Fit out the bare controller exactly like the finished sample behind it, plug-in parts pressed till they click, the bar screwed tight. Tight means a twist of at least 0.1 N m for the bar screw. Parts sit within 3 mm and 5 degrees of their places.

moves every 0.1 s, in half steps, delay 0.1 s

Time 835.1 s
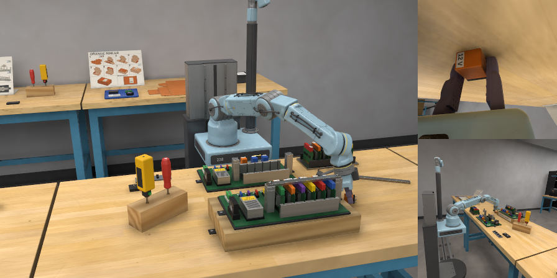C520 R621670570530595490531500595028e559604639

hold
hold
hold
hold
R498484501500508500500
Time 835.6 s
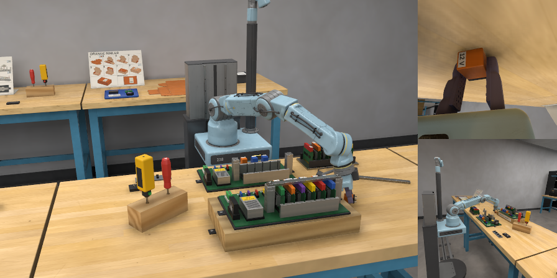C520 R621670570530595490531500595027e559604639

R496468501500522500500
R492466503498538501500
R489478504500552500500
R486486503500560500500
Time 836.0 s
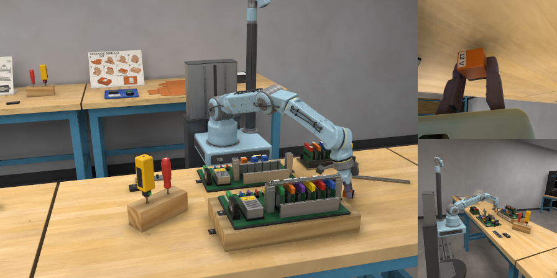C520 R620665571528595485546500589027e559597641

R486492503500562500500
R487496505498564501500
R486498507498564501500
R486498507500564500500
